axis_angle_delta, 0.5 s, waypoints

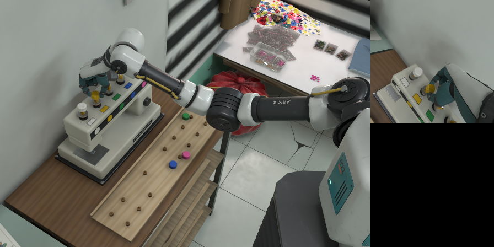R 643 -440 263, 1 1 -100, 99 -17 0, 9, tips 10 29 124, 15 63 124, 7 45 63, -10 42 56, -22 41 51. Base. Camera 439 494 1207, -5 -66 -75, -100 0 7

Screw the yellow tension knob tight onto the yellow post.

position: 0.0 -0.1 0.0; rotation: 0.01 0.02 -1.00 6.9; gripper: 0.0; thumb: 1.2 3.2 -1.3; index: 0.6 -2.8 -1.2; middle: 0.0 0.0 0.0; ring: -0.1 0.0 0.0; little: 0.0 0.0 0.0
base: 0.0 0.0 0.0
